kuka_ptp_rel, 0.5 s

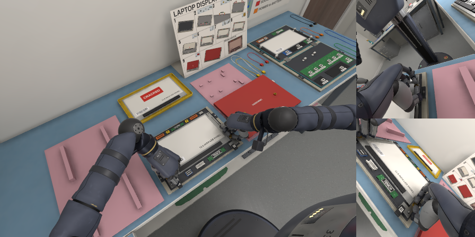R joints 21 52 -47 136 23 -73 47, 413 -158 1, 6 2 -100, 95 31 6, 0, tips 16 35 106, 19 56 108, 7 45 63, -10 43 56, -22 42 51. L joints 66 33 -80 88 110 -96 -104, 418 121 1, -6 -3 -100, 93 37 -6, 1, tips 20 -35 106, 21 -56 108, 7 -45 63, -10 -43 56, -22 -42 51. Torso joints 644. Base. Camera 216 185 634, 50 -30 -82, -57 -82 -5

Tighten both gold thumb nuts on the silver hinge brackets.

R: PTP_REL {A1 12.14, A2 10.07, A3 -7.90, A4 -7.49, A5 32.14, A6 22.57, A7 -37.09}
R: GRIP(5.8)
R: SET_thumb({thumb_x -2.9, thumb_y -12.2, thumb_z 4.0})
R: SET_index({index_x -0.6, index_y 9.2, index_z 3.6})
L: PTP_REL {A1 -3.68, A2 10.38, A3 3.52, A4 9.35, A5 -0.05, A6 18.85, A7 23.76}
L: GRIP(6.3)
L: SET_thumb({thumb_x 0.9, thumb_y 12.0, thumb_z 4.5})
L: SET_index({index_x -0.2, index_y -11.0, index_z 4.3})
SET_torso({t1 -1.6})
